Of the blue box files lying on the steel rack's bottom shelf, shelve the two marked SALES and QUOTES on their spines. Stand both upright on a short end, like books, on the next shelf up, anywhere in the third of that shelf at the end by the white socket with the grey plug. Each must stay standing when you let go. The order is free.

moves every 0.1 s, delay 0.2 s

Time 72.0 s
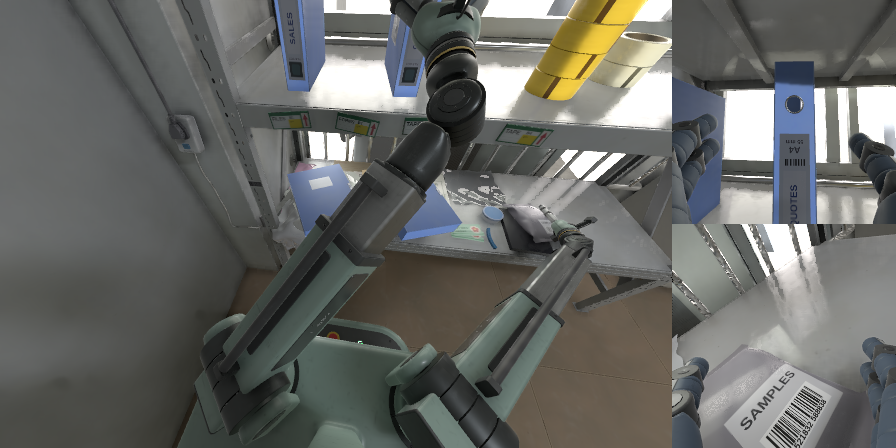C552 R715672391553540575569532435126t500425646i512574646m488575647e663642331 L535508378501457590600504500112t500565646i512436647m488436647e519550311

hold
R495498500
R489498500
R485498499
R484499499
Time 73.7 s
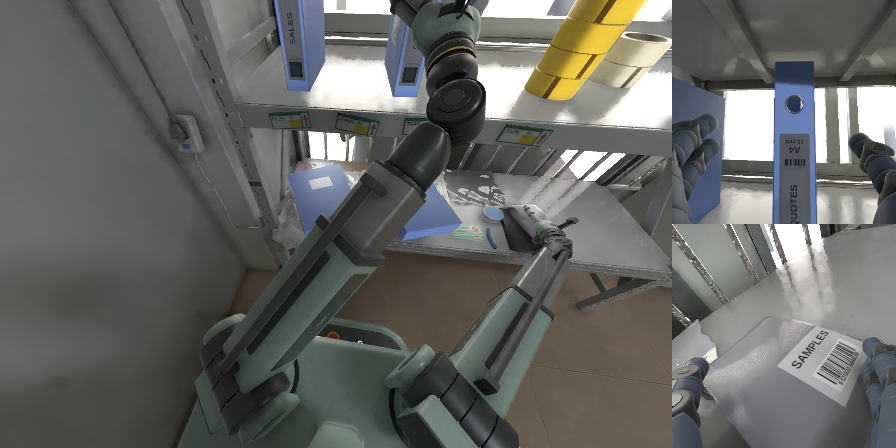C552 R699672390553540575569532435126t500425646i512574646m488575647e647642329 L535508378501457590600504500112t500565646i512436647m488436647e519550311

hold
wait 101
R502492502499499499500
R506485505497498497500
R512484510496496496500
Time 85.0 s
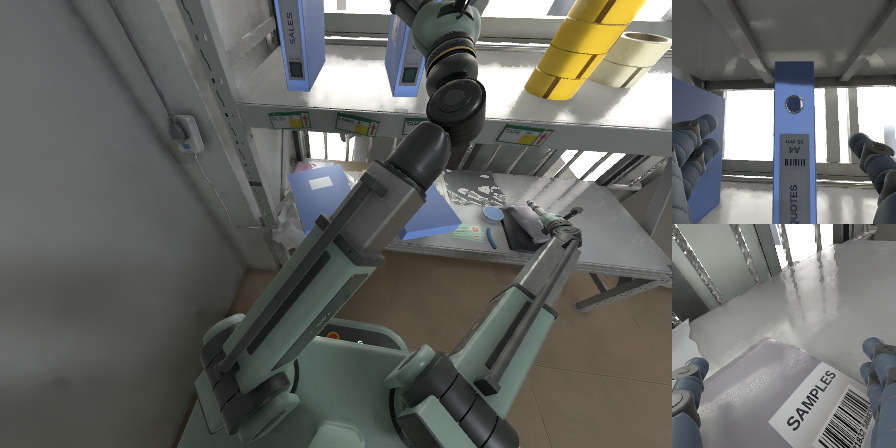C552 R708671398550542575575522438126t500425646i512574646m488575647e658640337 L535508378501457590600504500112t500565646i512436647m488436647e519550311

R497506501
R493502502
R489500502
R486499502
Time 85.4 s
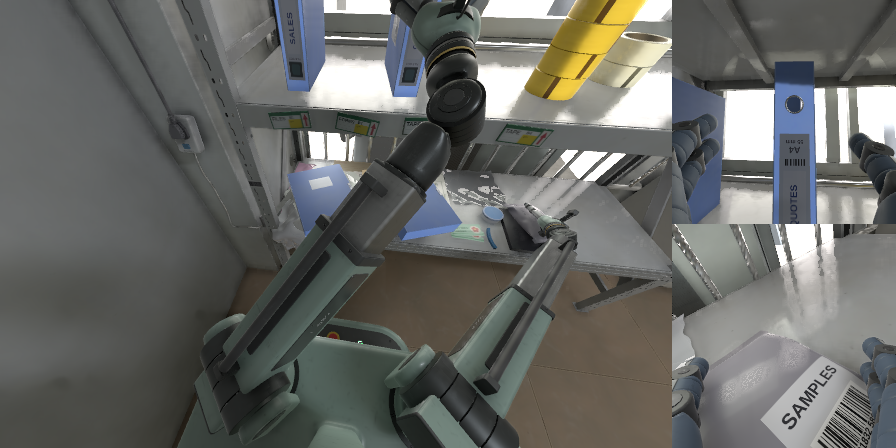C552 R708675399550542575575522438126t500425646i512574646m488575647e658644338 L535508378501457590600504500112t500565646i512436647m488436647e519550311

R485498502
R486497502
R486497502
R486496502
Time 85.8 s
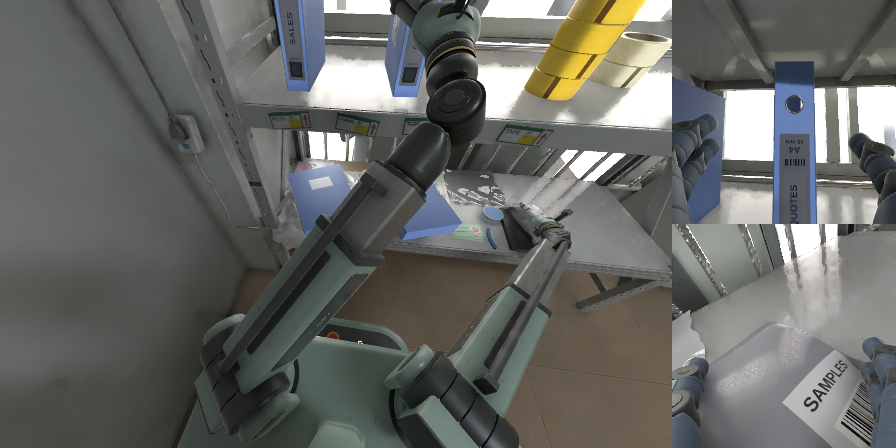C552 R704675399550542575575522438126t500425646i512574646m488575647e654644338 L535508378501457590600504500112t500565646i512436647m488436647e519550311

R486496502
R486495502
R487496502
R491497501
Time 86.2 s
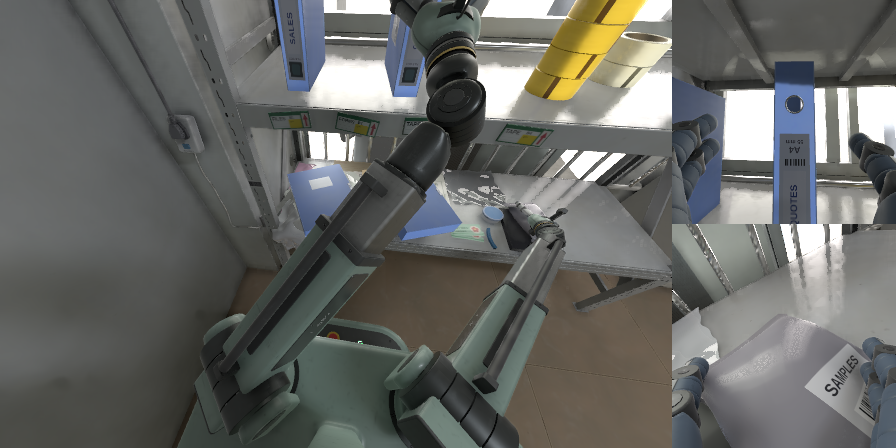C552 R699674400550542575575522438126t500425646i512574646m488575647e650643338 L535508378501457590600504500112t500565646i512436647m488436647e519550311

hold
Rm500499500
Rm500498500
hold
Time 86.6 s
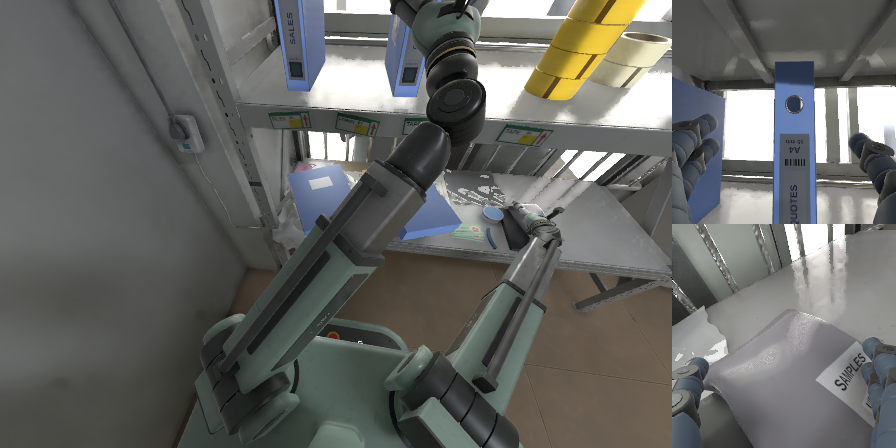C552 R696673400550542575575522438126t500425646i512574646m488575646e647642338 L535508378501457590600504500112t500565646i512436647m488436647e519550311

hold
hold
Rm500498501
hold
hold
Rm500497501
hold
hold
hold
hold
hold
hold
hold
Rm500497502
hold
hold
hold
hold
hold
hold
Rm500496501
hold
hold
hold
hold
hold
Rm500497501
hold
hold
hold
hold
hold
hold
hold
hold
hold
hold
Rm500498501
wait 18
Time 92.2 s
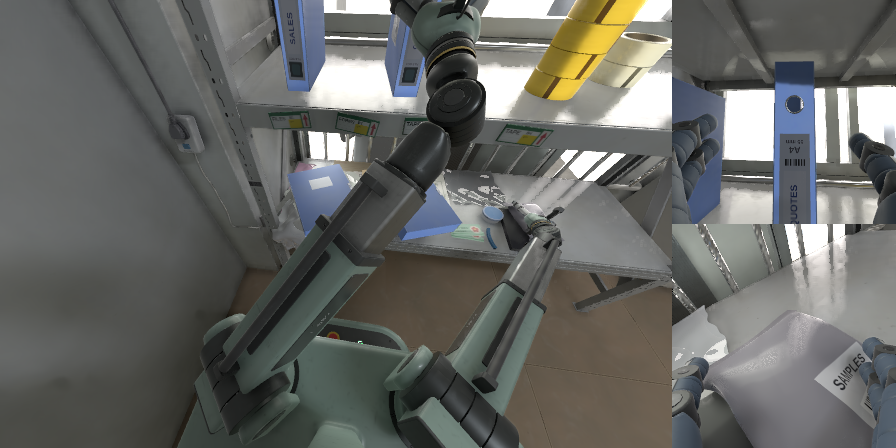C552 R696673400550542575575522438126t500425646i512574646m488574647e647642338 L535508378501457590600504500112t500565646i512436647m488436647e519550311

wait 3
R496495501
R492492501
R489490502m500499500
R487492502
R486494501
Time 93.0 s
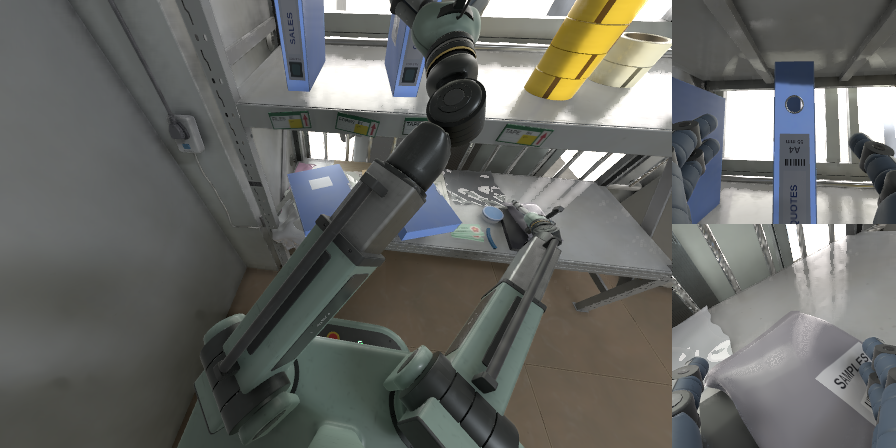C552 R695672400550542575575522438126t500425646i512574646m488573647e646641338 L535508378501457590600504500112t500565646i512436647m488436647e519550311

R485496501
R485498500
R485498499m500501500
R486496499
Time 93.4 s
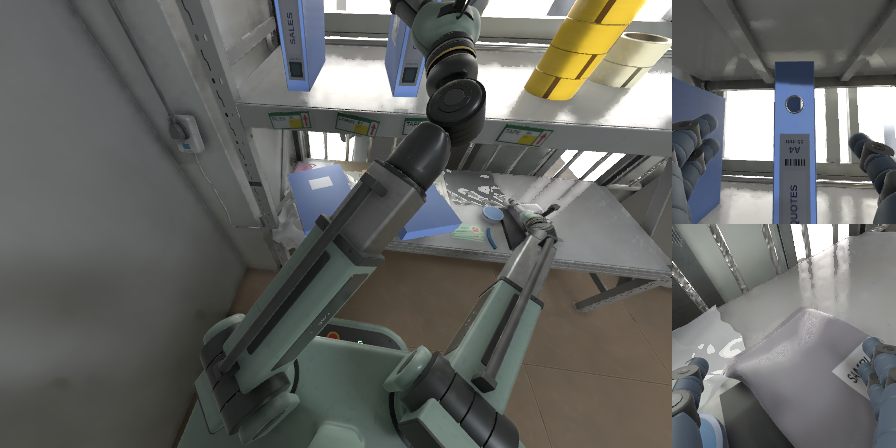C552 R690670401550542575575522438126t500425646i512574646m488573647e641640338 L535508378501457590600504500112t500565646i512436647m488436647e519550311

R488492499
R491484498
R494477495
R499468486499500499500
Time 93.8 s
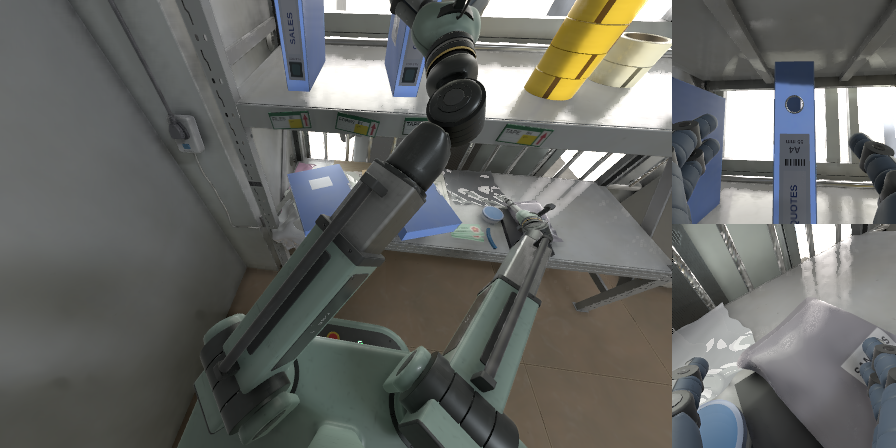C552 R685669400550542575575522438126t500425646i512574646m488574647e637639338 L535508378501457590600504500112t500565646i512436647m488436647e519550311

R504463476498499498500
R509467461496500497500
R513475450495501497500
R515483442494502497500
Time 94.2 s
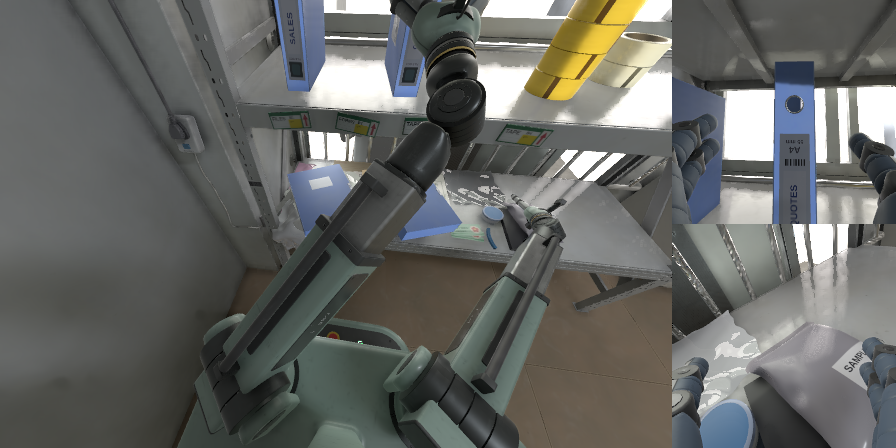C552 R685658395550543575576520438126t500425646i512574646m488574647e636630334 L535508378501457590600504500112t500565646i512436647m488436647e519550311

R515487439494502498500
R515489438494502498500
R515489438495502498500
R515490440495502498500
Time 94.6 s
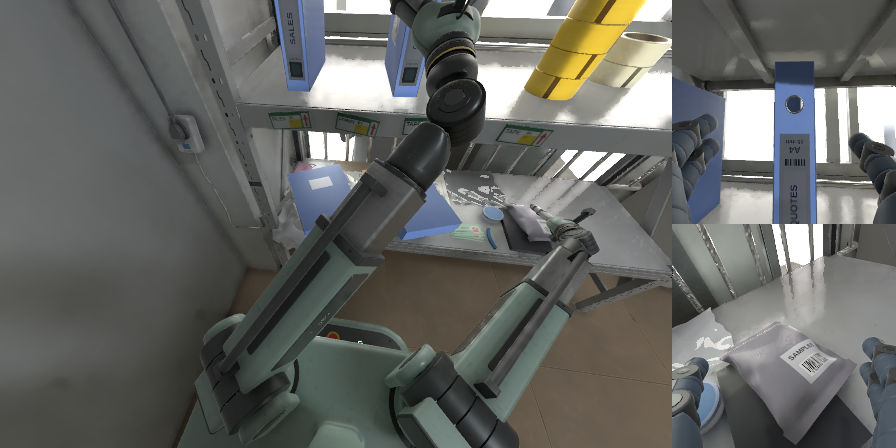C552 R690652374553546571575513435126t500425646i512574646m488574647e637623319 L535508378501457590600504500112t500565646i512436647m488436647e519550311

R514491444495502499500
R512492452495502499500
R510493459496502499500
R507494469497502499500
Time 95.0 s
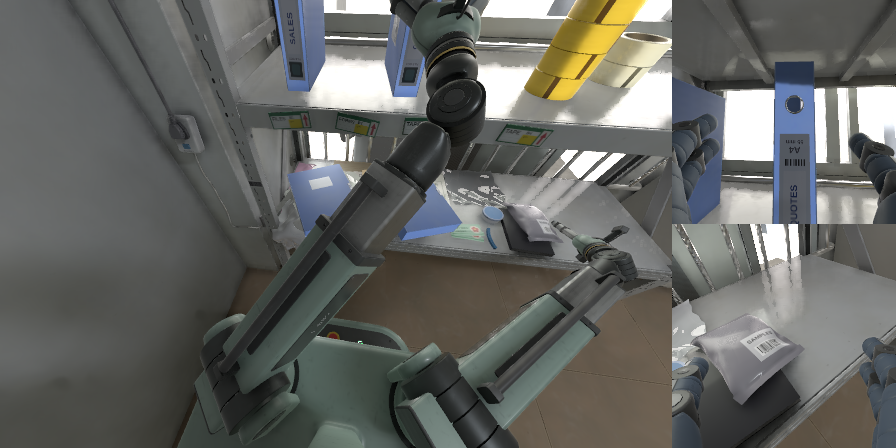C552 R695649354556549567574508433126t500425646i512574646m488574647e639618303 L535508378501457590600504500112t500565646i512436647m488436647e519550311

R505496478
R503497488498501499500
hold
hold
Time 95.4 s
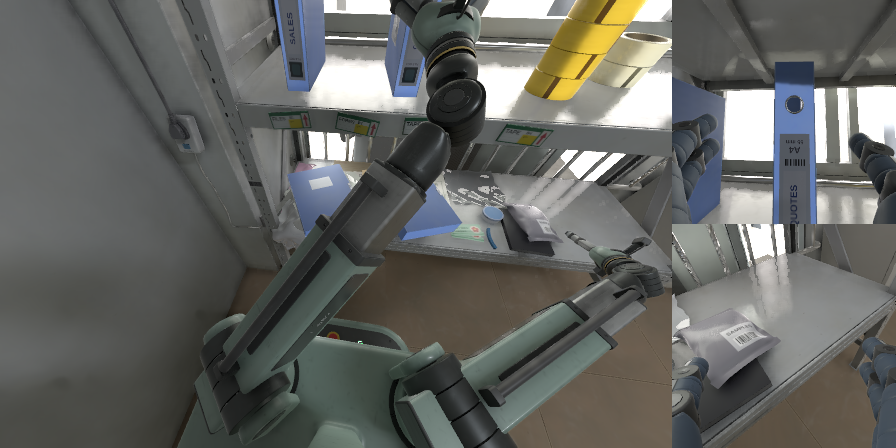C552 R698648343557551564572505431126t500425646i512574646m488574647e640616294 L535508378501457590600504500112t500565646i512436647m488436647e519550311

R500499500500500500500
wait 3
Rt500495497i500505498m500505498
Rt500486491i500514492m500514492
Rt500478484i500523486m500523486
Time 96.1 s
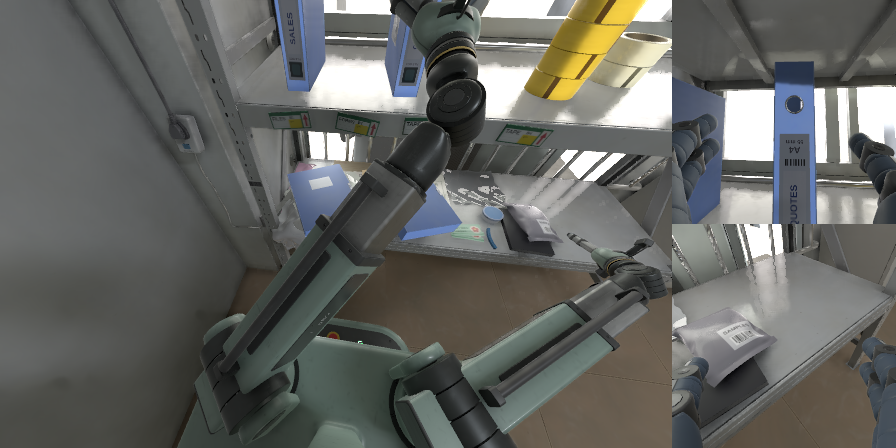C552 R698648342558551564572504431126t500425646i512574646m488574647e640616293 L535508378501457590600504500112t500565646i512436647m488436647e519550311

Rt500477483i500524484m500524484
Rt500484487
Ri500509493m500509493
hold
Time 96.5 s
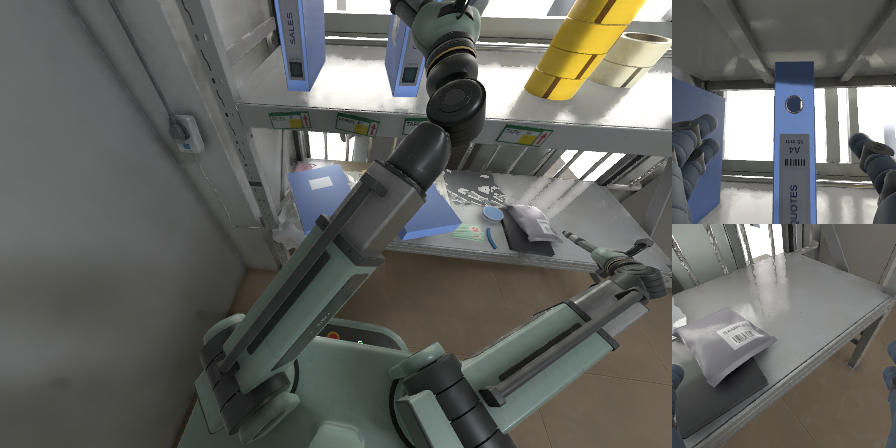C552 R698648342558551564572504431126t500406633i512593635m488593636e640616293 L535508378501457590600504500112t500565646i512436647m488436647e519550311

hold
R499500508500499501500t500506505i500493504m500494503
R500502517499497501500t500512510i500487508m500487508
R500505530498495502500t500512510i500488508
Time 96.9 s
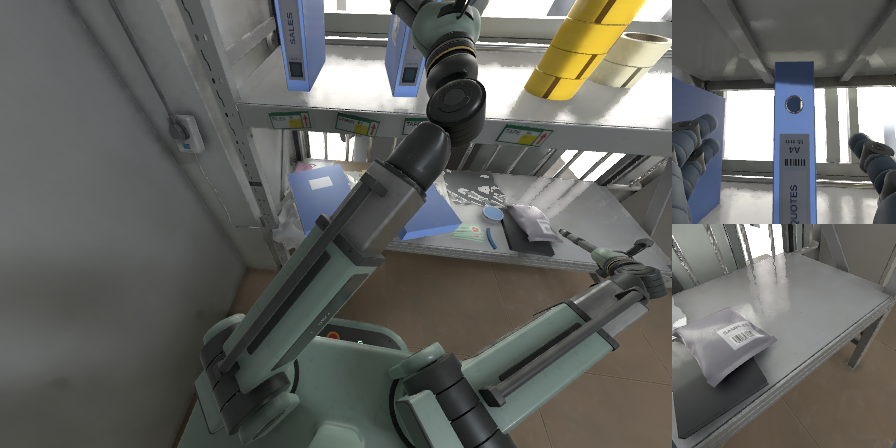C552 R698648342558551564572504431126t500398626i512601629m488602629e640616293 L535508378501457590600504500112t500565646i512436647m488436647e519550311

R500507540497493503500t500503502i500497502m500498501
R500509548497492503500t500511506i500490505m500491504
R500511552497491504500t500504503i500495503m500495503
R500513553497490504500t500512507i500489506m500488506
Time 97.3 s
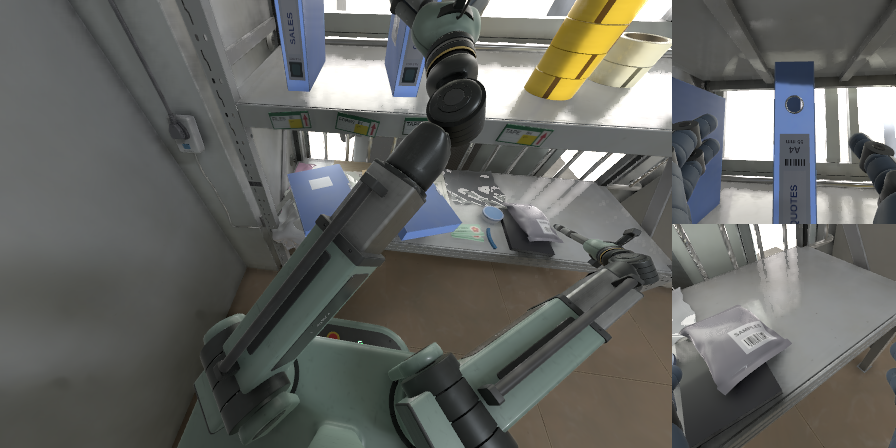C552 R698650353552554566576505436126t500408634i512590636m488591635e643616300 L535508378501457590600504500112t500565646i512436647m488436647e519550311

R500515553496489504500t500518508i500485506m500485507
R500518551496489504500t500497498i500504498m500503499
R500521550496489504500i500508496
R500526546497491504500t500487494
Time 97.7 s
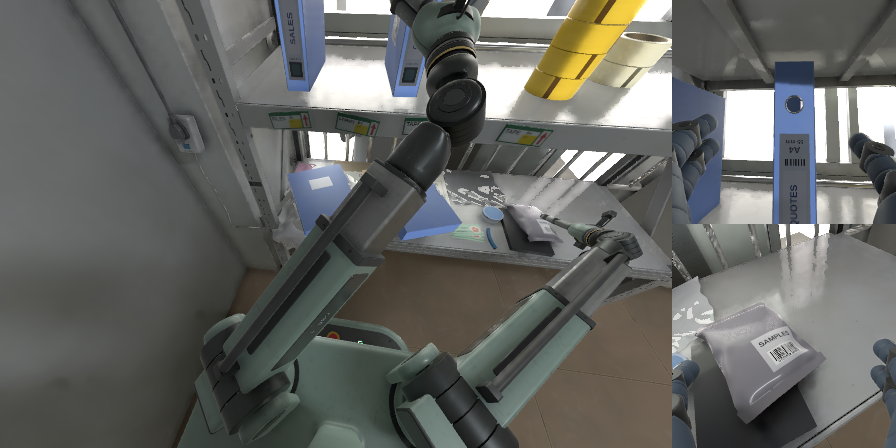C552 R698655372541560569583506445126t500423643i512577643m488578642e651617315 L535508378501457590600504500112t500565646i512436647m488436647e519550311

R500529541498492503500
R500530532
R500530524
R500527516
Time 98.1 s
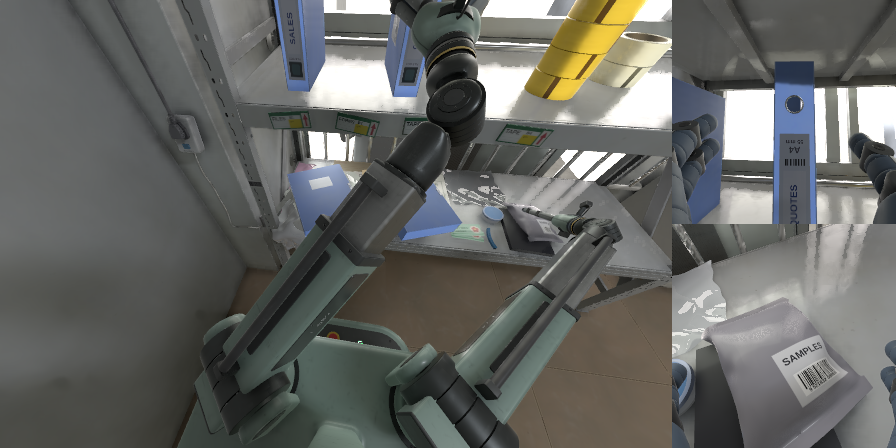C552 R698665388531564571589508454126t500411637i512588638m488588638e659623329 L535508378501457590600504500112t500565646i512436647m488436647e519550311

R500524510
R500519506
R500514503
R500508501
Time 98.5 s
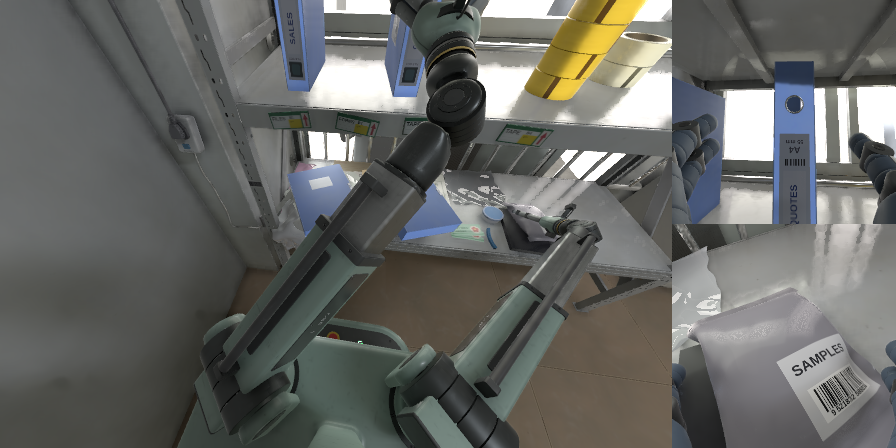C552 R699675393530564571589508455126t500411637i512588638m488588638e660632335 L535508378501457590600504500112t500565646i512436647m488436647e519550311

hold
hold
R500499500
hold
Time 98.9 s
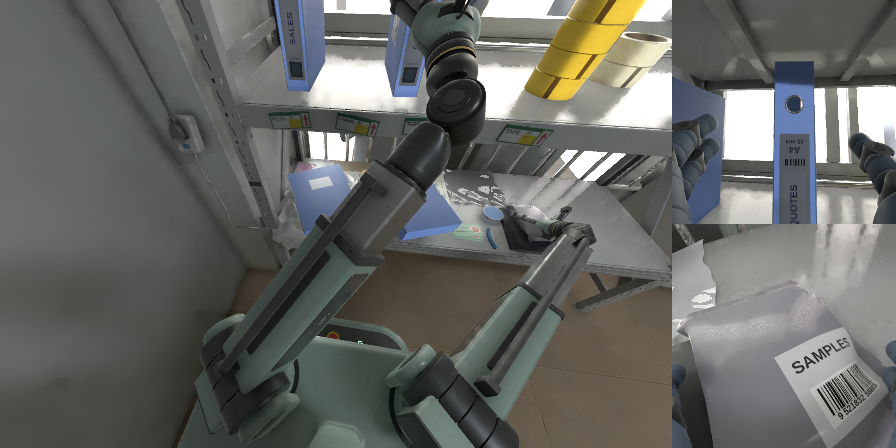C552 R699678394530564571589508455126t500411637i512588638m488588638e660635336 L535508378501457590600504500112t500565646i512436647m488436647e519550311

Rt500506504i500494504m500494504
Rt500512508i500488508m500488508
Rt500512508m500488508
Rt500512506i500488506m500487506
Rt500511503i500487503m500486503
Ri500488502m500486502
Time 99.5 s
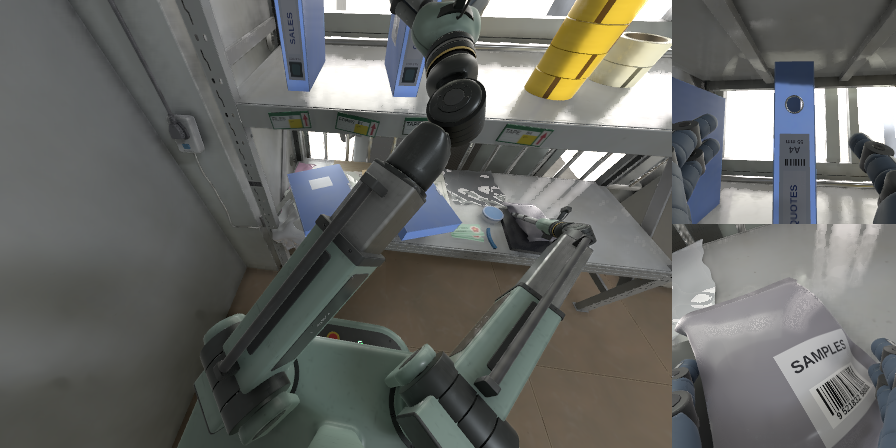C552 R699678394530564571589508455126t500421644i512578645m488579644e661635336 L535508378501457590600504500112t500565646i512436647m488436647e519550311

Ri500487500m500487501
Rt500502499i500489499m500488500
Rt500506500i500490500m500488500
Rt500510500i500496500m500490500
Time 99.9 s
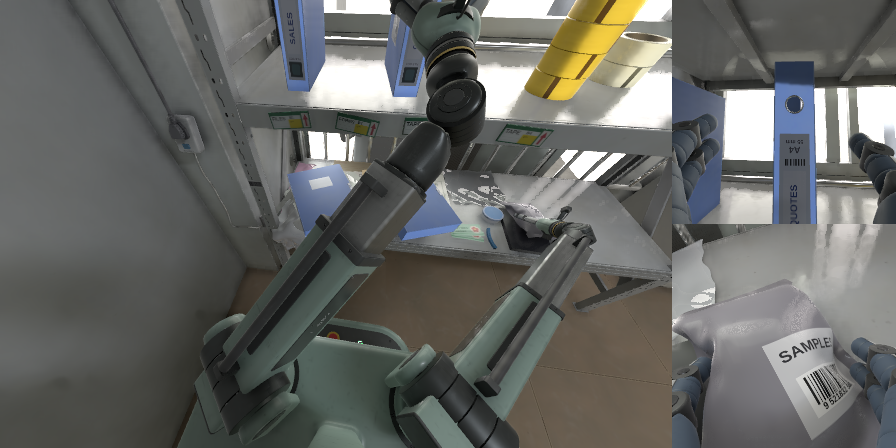C552 R699678394530564571589508455115t500431646i512562647m488564647e660635336 L535508378501457590600504500112t500565646i512436647m488436647e519550311

Rt500511500i500495500m500495500
Rt500510500i500496500m500496500
Rt500505500i500499500m500499500
Rt500500501i500497500m500494500
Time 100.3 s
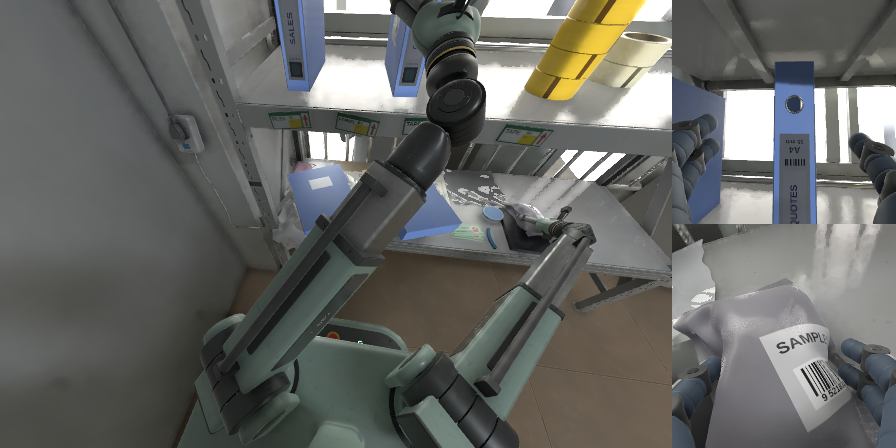C552 R699678394530564571589508455097t500441646i512555647m488555646e661635336 L535508378501457590600504500112t500565646i512436647m488436647e519550311

Rt500503501i500493501m500490501
Rt500507500i500491500m500488500
Rt500508500i500491500m500489500
Rt500507500i500493500m500490500
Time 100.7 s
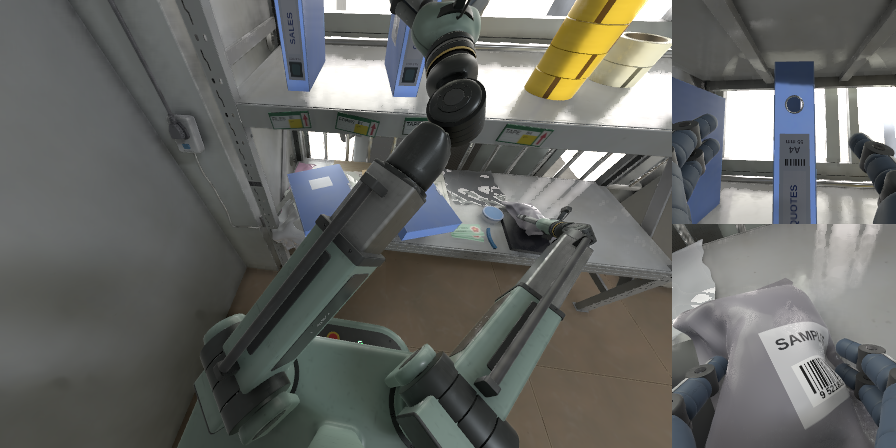C552 R699678394530564571589508455089t500444647i512550647m488551647e661635336 L535508378501457590600504500112t500565646i512436647m488436647e519550311

Rt500504500m500492500
hold
Rt500501499
Ri500499499m500494500
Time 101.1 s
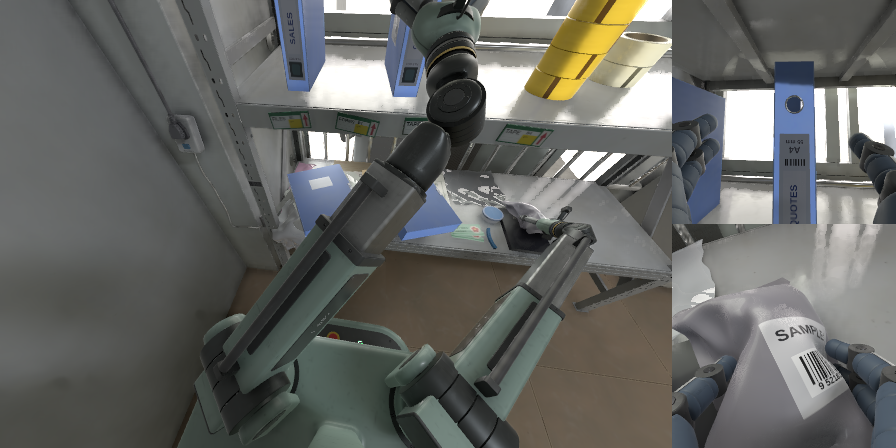C552 R699678394530564571589508455075t500451646i512542647m488545646e661635336 L535508378501457590600504500112t500565646i512436647m488436647e519550311

hold
Ri500499500
Ri500499500
Rm500495500
hold
